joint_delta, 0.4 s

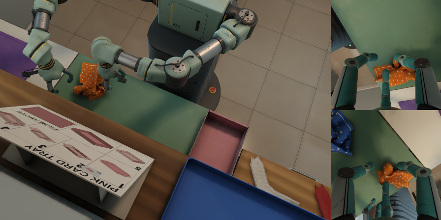R joints 113 48 -113 79 -108 106 -21, 553 -371 144, 0 -1 -100, -97 -25 0, 60, tips 0 -38 147, 33 19 147, -33 19 147. L joints 93 -18 -87 70 -126 114 63, 426 -199 95, 0 1 -100, 97 23 0, 44, tips 0 30 146, 26 -15 146, -26 -15 146. Torso joints 250. Base. Camera 876 245 1191, -36 -15 -92, -44 90 3

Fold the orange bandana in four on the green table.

R500501500501500500501501t500500500i500500500m500501500 L500500500501500500501501t500500500i500500500m500500500 B500500404
